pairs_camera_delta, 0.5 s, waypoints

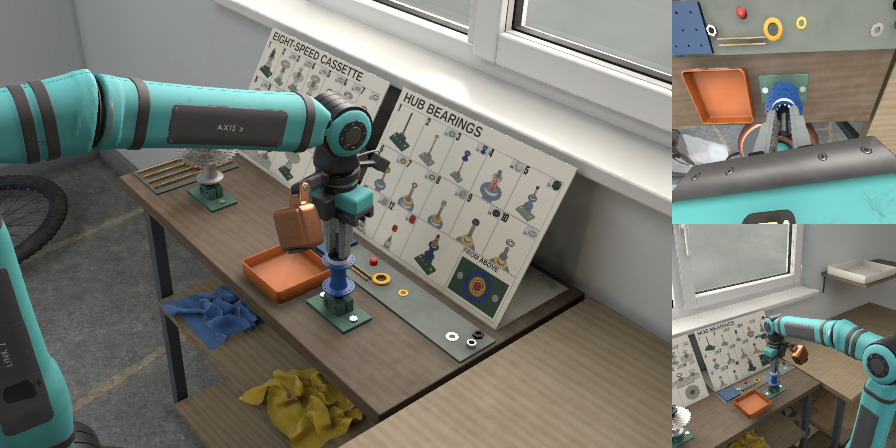R 4 39 1301, 1 84 54, 75 35 -56, 17. Camera 873, 0 -84 -54

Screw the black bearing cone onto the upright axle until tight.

position x=+0 y=+0 z=+0 rotation rx=+0.0 ry=+3.7 rz=+2.4 grip=-17
